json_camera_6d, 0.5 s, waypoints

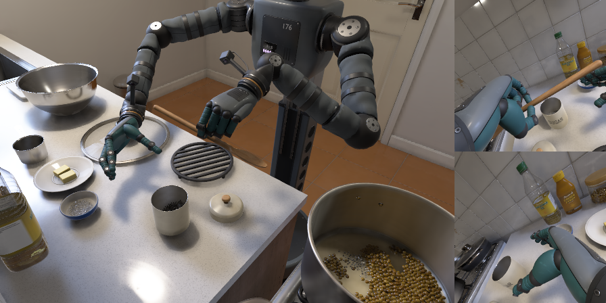R -220 19 741, 61 68 -41, -77 37 -52, 96, tips 15 -13 123, 21 105 124, 3 106 126, -13 107 121, -28 103 103. L -47 -24 668, -44 84 30, 44 -9 89, 0, tips 18 -35 106, 19 -55 107, 6 -45 63, -10 -43 56, -22 -42 51. Camera 1418, 2 -80 -59
{"right": {"position": [-0.220, 0.019, 0.741], "rotation": [0.198, -0.632, -0.750, -0.769, 0.375, -0.518], "gripper": 0.096, "thumb": [0.015, -0.013, 0.123], "index": [0.021, 0.105, 0.124], "middle": [0.003, 0.106, 0.126], "ring": [-0.013, 0.107, 0.121], "little": [-0.028, 0.103, 0.103]}, "left": {"position": [-0.047, -0.024, 0.668], "rotation": [-0.780, -0.529, 0.336, 0.443, -0.087, 0.892], "gripper": 0.000, "thumb": [0.018, -0.035, 0.106], "index": [0.019, -0.055, 0.107], "middle": [0.006, -0.045, 0.063], "ring": [-0.010, -0.043, 0.056], "little": [-0.022, -0.042, 0.051]}}

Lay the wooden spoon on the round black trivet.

{"right": {"position": [-0.273, -0.042, 0.758], "rotation": [0.209, -0.637, -0.742, -0.755, 0.377, -0.537], "gripper": 0.096, "thumb": [0.015, -0.013, 0.123], "index": [0.021, 0.105, 0.124], "middle": [0.004, 0.107, 0.126], "ring": [-0.013, 0.107, 0.121], "little": [-0.028, 0.104, 0.103]}, "left": {"position": [-0.075, -0.023, 0.787], "rotation": [-0.683, -0.538, 0.494, 0.675, -0.207, 0.708], "gripper": 0.000, "thumb": [0.021, -0.054, 0.096], "index": [0.024, -0.035, 0.091], "middle": [0.006, -0.045, 0.063], "ring": [-0.010, -0.043, 0.056], "little": [-0.021, -0.042, 0.051]}}
